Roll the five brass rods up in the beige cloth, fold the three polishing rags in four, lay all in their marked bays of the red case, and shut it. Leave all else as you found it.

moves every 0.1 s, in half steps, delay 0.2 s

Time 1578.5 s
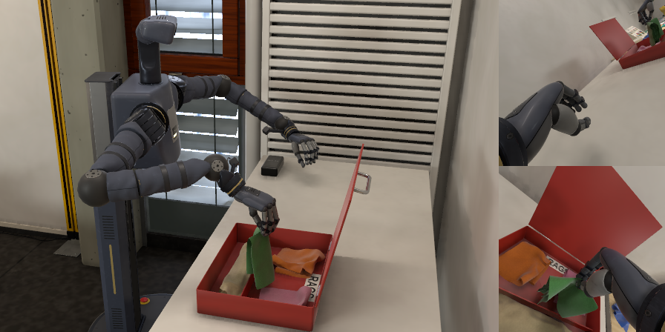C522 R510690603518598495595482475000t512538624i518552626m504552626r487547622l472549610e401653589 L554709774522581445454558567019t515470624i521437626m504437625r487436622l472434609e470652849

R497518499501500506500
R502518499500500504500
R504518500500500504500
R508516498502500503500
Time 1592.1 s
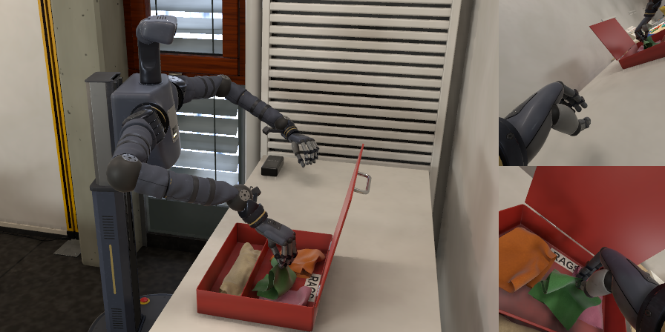C522 R523713600510599497596490474000t512538624i518552626m504552626r487547622l472549610e421641586 L554709774522581445454558567019t515470624i521437626m504437625r487436622l472434609e470652849

Re502504499
hold
hold
hold
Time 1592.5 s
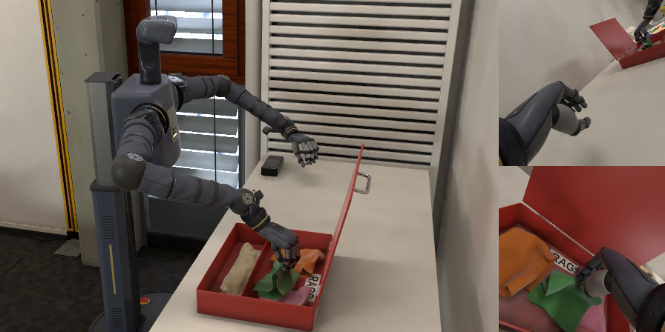C522 R525715599511599498596489474000t512538624i518552626m504552626r487547622l472549610e423641586 L554709774522581445454558567019t515470624i521437626m504437625r487436622l472434609e470652850

hold
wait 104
R502504499
R506506499
R512510498
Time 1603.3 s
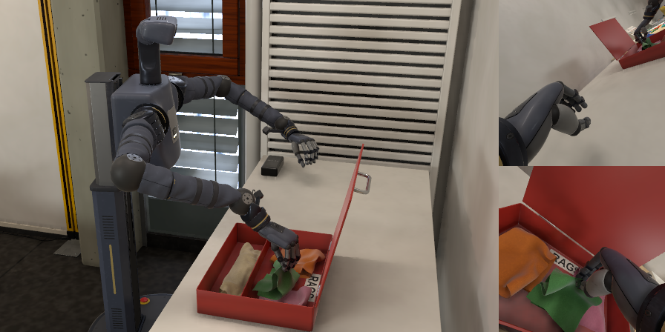C522 R525714599511599497596489474000t512538624i518552626m504552626r487547622l472549610e423641586 L554709774522581445454558567019t515470624i521437626m504437625r487436622l472434609e470652850

R514512497500502500500
R514514497500504500500
R512514498e519504501
R512514498500502500500e519506501
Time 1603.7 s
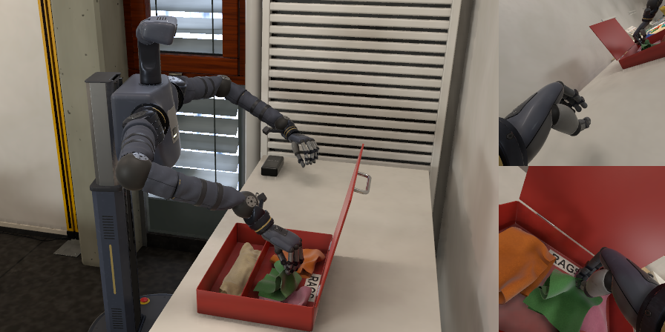C522 R527717599511599497596489473000t512538624i518552626m504552626r487547622l472549610e426640587 L554709774522581445454558567019t515470624i521437626m504437625r487436622l472434609e470652850

R514512497500504500500e520506502 Le502500499
R514512497
R514514497
R514514497500502500500
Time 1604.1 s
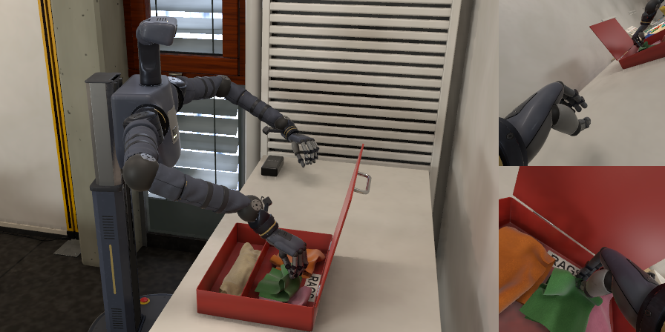C522 R530720598511599497595489471000t512538624i518552626m504552626r487547622l472549610e431641587 L554709774522581445454558567019t515470624i521437626m504437625r487436622l472434609e470653850

R512514498
R511512499500502500500
R508506498
R503502498
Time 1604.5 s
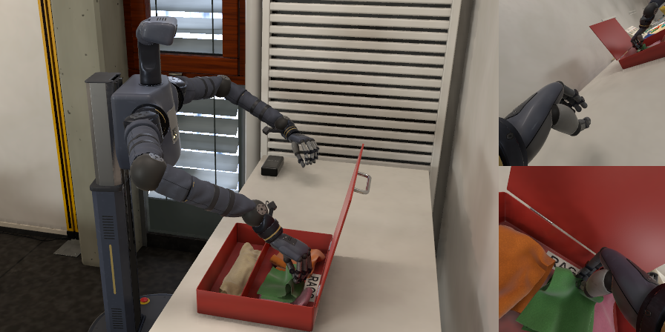C522 R533723597510599497595489470000t512538624i518552626m504552626r487547622l472549610e435641588 L554709774522581445454558567019t515470624i521437626m504437625r487436622l472434609e470652850

hold
hold
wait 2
R502502499500498500500
R504506500500496500500
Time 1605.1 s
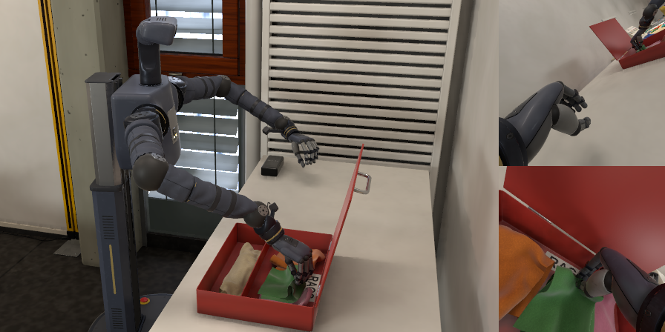C522 R534724597510599497595489470000t512538624i518552626m504552626r487547622l472549610e436641588 L554709774522581445454558567019t515470624i521437626m504437625r487436622l472434609e470652850

R506508499499492498500
R507510496499490498500
R507508496499492498500e503508501 Le502500499
R505506497499494498500e498510501
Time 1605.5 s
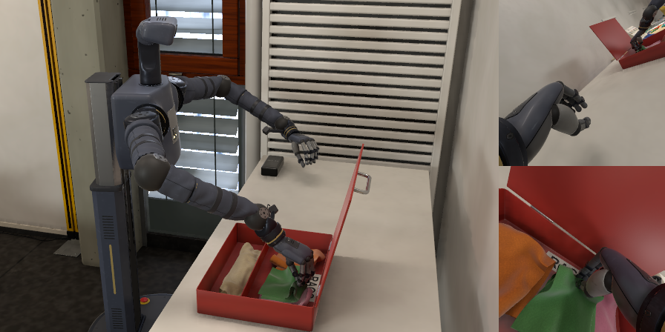C522 R535725597511599497596488474000t512538624i518552626m504552626r487547622l472549610e437641588 L554709774522581445454558567019t515470624i521437626m504437625r487436622l472434609e470652850

R502504499
hold
hold
hold
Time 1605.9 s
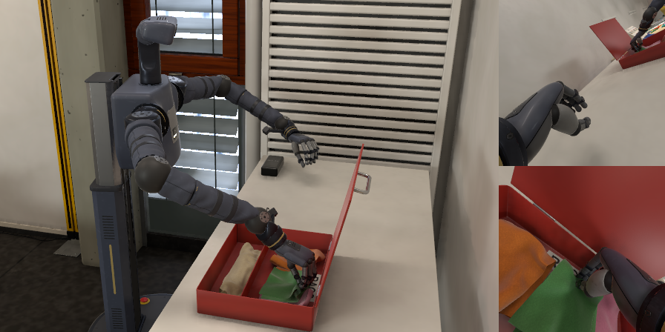C522 R536726596512599497597488477000t512538624i518552626m504552626r487547622l472549610e438643588 L554709774522581445454558567019t515470624i521437626m504437625r487436622l472434609e470652850

hold
R498500501501500497500t505523491i502485494m500494497r500501500l500502500
R497502502499500494500t504511495i502494497m500501498r500507501l499506500
R496502500498498492500t503497499i502507499m500509499r500513500l499512500
R496502500499498494500t501492501i501514501m501511500r500511500l500514500
Rt502490501i501511499m501510500r501508499l500509500
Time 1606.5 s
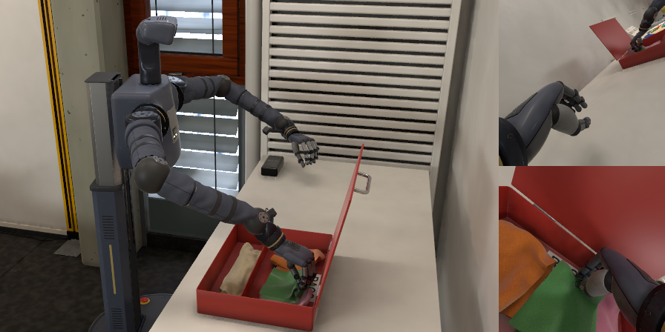C522 R536726596514599497596485477000t514539624i520552626m503552625r487549622l472550609e437643588 L554709774522581445454558567019t515470624i521437626m504437625r487436622l472434609e470652850

Rm500505501r501506500l501507500
Rt500497500i500501499m500501500r500504500
Ri500499500
R500500500
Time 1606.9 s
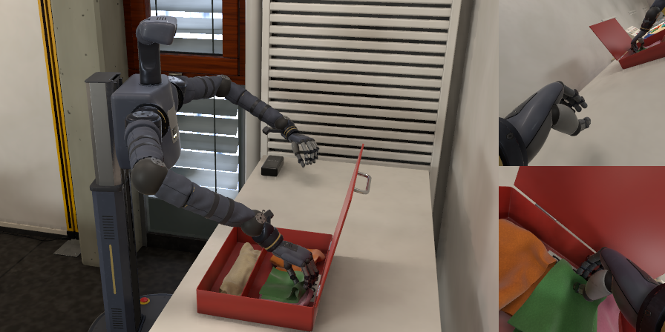C522 R536727596517598496596483478019t515530624i521564625m504564625r488561621l472564610e436644588 L554709774522581445454558567019t515470624i521437626m504437625r487436622l472434609e470652850

Rt500501500
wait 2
R502498499500500496500t500497500i500503500m500503500r500503500l500503500
R504498500498502492500
R506496499496502489500
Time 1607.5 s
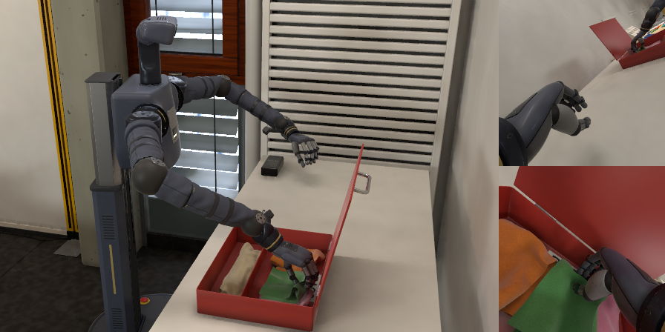C522 R536727596517598496596482478018t515530624i521563625m504563625r487564622l472566610e436644588 L554709774522581445454558567019t515470624i521437626m504437625r487436622l472434609e470652850

R508494498496500484500
R508494498496500481500
R506494499496500481500
R503494498496500481500
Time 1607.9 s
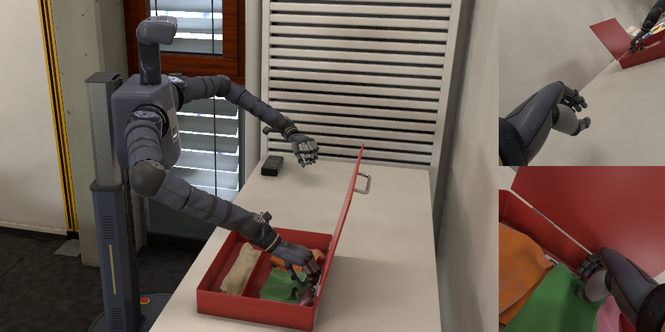C522 R538726596527596493594472478024t515527624i521566625m504566625r487566622l472569610e434645588 L554709774522581445454558567019t515470624i521437626m504437625r487436622l472434609e470652850

R502494499496500481500
R500496500496500481500
R500496500497500483500
R500496500497500486500
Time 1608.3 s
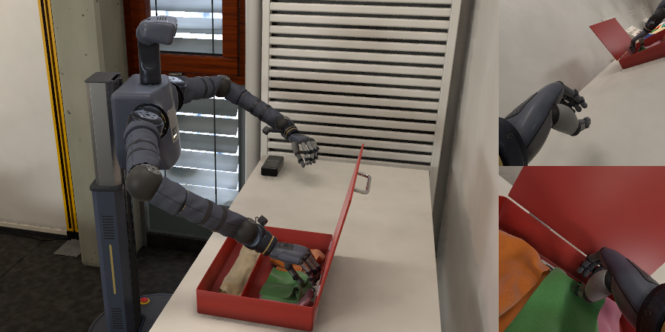C522 R539724595540591491589459479024t515527624i521566625m504566625r487567622l472569610e432648588 L554709774522581445454558567019t515470624i521437626m504437625r487436622l472434609e470652850

R501496502497500490500
R500498500499500494500
hold
hold
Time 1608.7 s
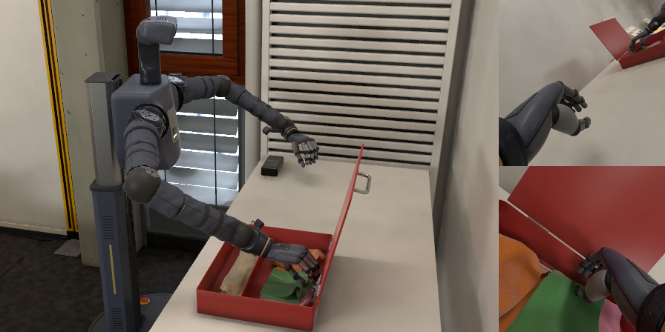C522 R539723595549587489584450480024t515527624i521566625m504566625r487567622l472569610e431650588 L554709774522581445454558567019t515470624i521437626m504437625r487436622l472434609e470652850

R500500500
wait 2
R495490503
R490482503
R489478501
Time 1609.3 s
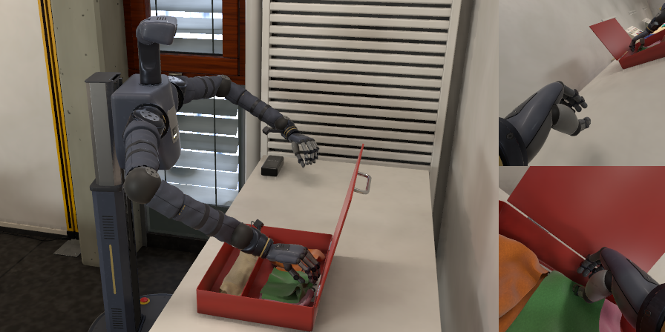C522 R539723596549586489584450480024t515527624i521566625m504566625r487567622l472569610e431650588 L554709774522581445454558567019t515470624i521437626m504437625r487436622l472434609e470652850

R488478502499500498500
R488478502
R490478503
R489478501
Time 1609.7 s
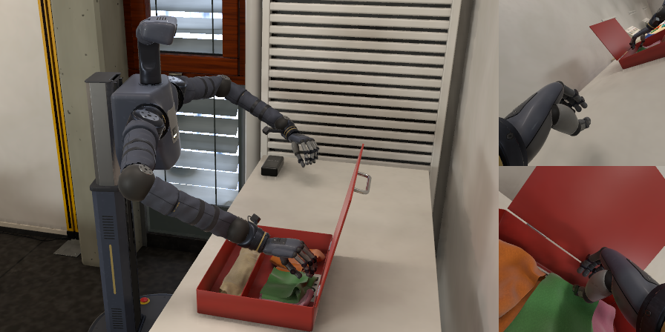C522 R537718596550586488584449480024t515527624i521566625m504566625r487567622l472569610e427648587 L554709774522581445454558567019t515470624i521437626m504437625r487436622l472434609e470652850

R489480501
R494488501501498497500
R498496501
R500500500500500500500
